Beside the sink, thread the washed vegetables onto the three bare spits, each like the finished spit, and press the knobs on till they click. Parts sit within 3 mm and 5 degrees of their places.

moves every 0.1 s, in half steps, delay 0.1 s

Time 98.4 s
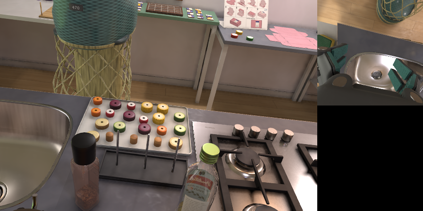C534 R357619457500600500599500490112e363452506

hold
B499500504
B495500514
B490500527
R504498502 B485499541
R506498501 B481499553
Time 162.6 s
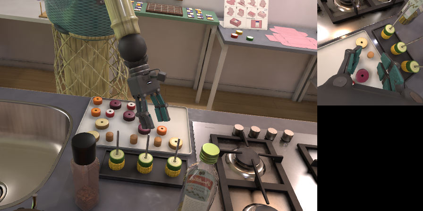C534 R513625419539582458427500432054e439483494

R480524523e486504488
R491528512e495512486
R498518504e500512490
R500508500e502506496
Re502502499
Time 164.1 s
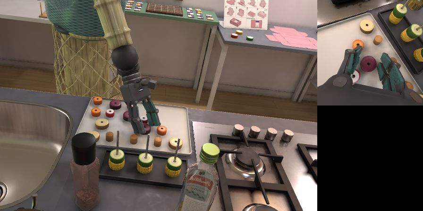C534 R508637425539582458427500432054e436488488

Re500500500
R500500500500500500488
hold
hold
hold
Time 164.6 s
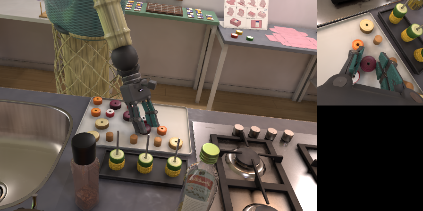C534 R508638425539582458427500432043e436489487

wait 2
R495486494
R490470483
R475452461
R464440442
R457434433
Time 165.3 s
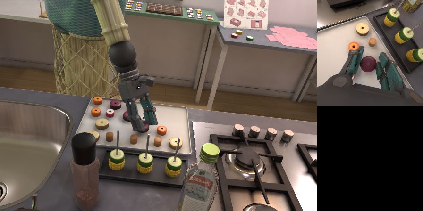C534 R505632421539582458427500432043e432485488

R453432431
R454430432
R452430433
R457436440
R462444446e460484497
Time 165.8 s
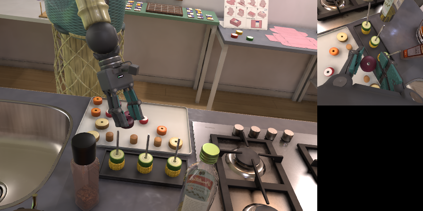C534 R493613402539582458427500432043e420477489

R469454456e465490497
R473464465e477492500
R484476479e488494501
R493484488e496496501
R498494494
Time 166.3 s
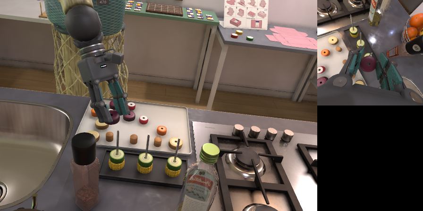C534 R484601391539582458427500432043e413474489

hold
R500500500
hold
R503498500
R513500488
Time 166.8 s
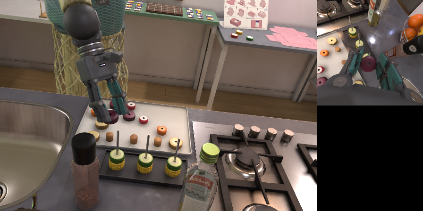C534 R484601390539582458427500432043e413474489

R525502476
R528506474
R523508478
R514510485
R505510494
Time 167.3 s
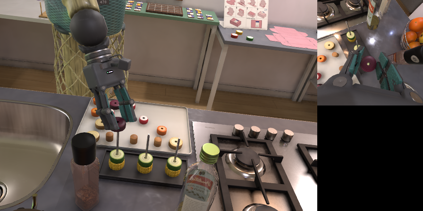C534 R490602384539582459427500432043e418478487

R502514499
R501522502
R501536502
R500550500
R500562500
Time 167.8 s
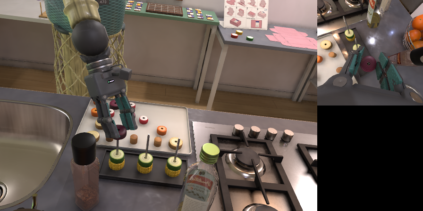C534 R490608384539582458427500432043e419482484

R498570501
R498558501
R501540502
R501522502
R501512502499500498511
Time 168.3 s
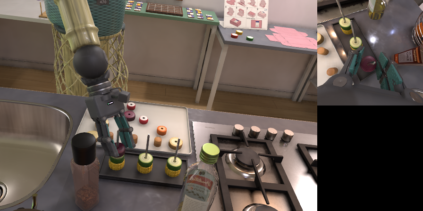C534 R490624384539582458427500432043e419492478

R501506502
R498502501
hold
hold
hold
R494494512
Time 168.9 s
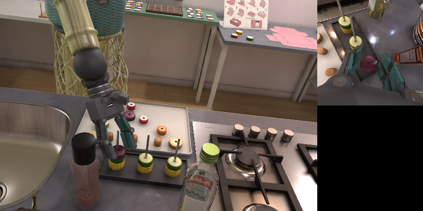C534 R490625384540582458427500432054e418494477

R487490530
R481488557
R480490583
R490496596
R503504600
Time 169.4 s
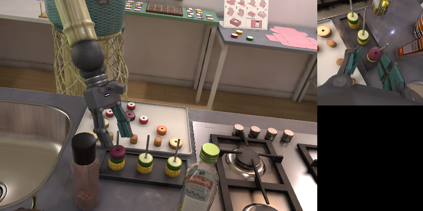C534 R486623395540581458427500432054e414486480

R518512600
R530514595
R531508597e537476532
R526500598
R518492590
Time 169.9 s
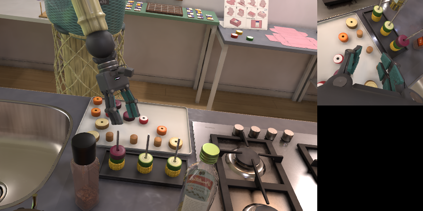C534 R491626422539582458427500432054e418478487

R509492578
R504508555
R504524535
R502528516
R501518504
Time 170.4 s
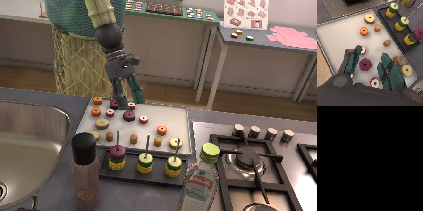C534 R493627441539582458427500432054e422474492

R498508501
hold
hold
hold
R503508500
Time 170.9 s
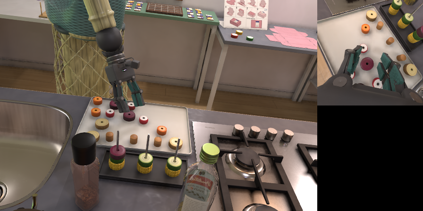C534 R493630441539582458427500432054e422476490

R503518500
R502528499
R502530499
R500526500e508520487
R500516503
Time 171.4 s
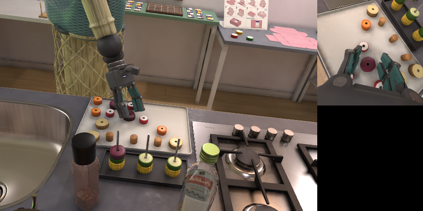C534 R494636441539582458427500432054e423481487

R501506502500498500500
hold
hold
R500500500500500500488
hold
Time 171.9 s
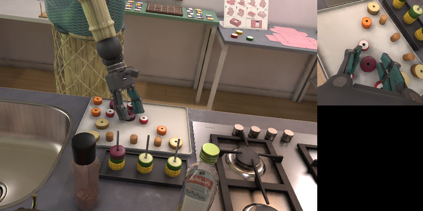C534 R494638441540582458427500431054e423483486

hold
hold
hold
hold
R502488493
R506474481
